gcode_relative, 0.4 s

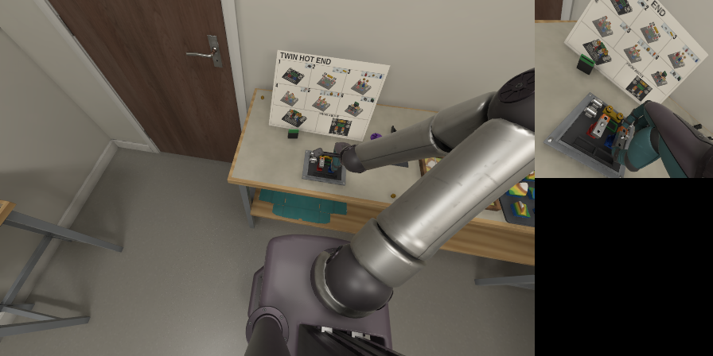R 481 -27 71, 0 -1 -100, 100 -6 0, 21, tips 16 22 124, 15 70 125, 7 45 62, -10 43 56, -22 41 51. Base. Camera 6 162 791, 46 7 -88, 14 -99 0

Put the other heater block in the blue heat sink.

G91 G1 X0.0 Y0.0 Z0.0 A0.0 B0.0 C0.0 S28.2
M100 (thumb) -2.0 -25.9 5.6
M100 (index) -3.3 26.3 6.3
